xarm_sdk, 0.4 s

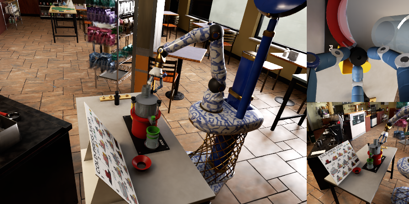R 469 -113 273, 31 26 -91, 90 -37 20, 29, tips 0 -22 145, 19 14 146, -19 10 145. Base. Camera 924 1012 878, -34 -80 -50, -94 34 9
arm.set_servo_cartesian([469.5, -113.5, 272.9, 167.6, -20.7, 71.9])
arm.set_gripper_position(171)
arm.move_thumb(0.0, -21.6, 145.4)
arm.move_index(19.4, 13.6, 146.5)
arm.move_middle(-19.0, 10.4, 145.2)
base.move(0.0, 0.0, 0.0)

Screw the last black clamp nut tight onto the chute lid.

arm.set_servo_cartesian([473.4, -112.9, 272.0, 167.5, -20.6, 122.4])
arm.set_gripper_position(170)
arm.move_thumb(0.0, -18.7, 144.5)
arm.move_index(23.5, 12.6, 147.5)
arm.move_middle(-18.2, 10.8, 145.3)
base.move(-0.1, 0.1, 0.0)
